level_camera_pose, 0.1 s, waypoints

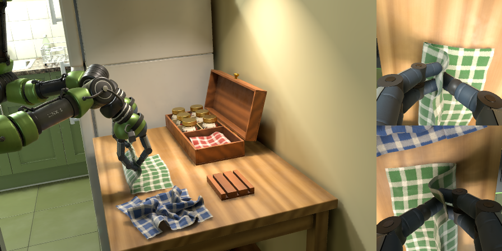R -179 446 974, 3 100 1, -96 3 -29, 0, tips 0 -4 142, 12 5 144, -12 5 144. L -229 445 1152, 3 100 1, 96 -3 29, 0, tips 0 4 142, 12 -5 145, -12 -6 144. Base. Camera 522, -2 33 94, 100 7 0
R455611493503600501404503471000t500500500i500500500m500500500 L443611538503600501596497529000t500500500i500500500m500500500 B500500500

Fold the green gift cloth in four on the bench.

R463615495484599495406483472000t500520487i500484491m500482491 L451615541484599495594516529000t500480488i500519490m500516492
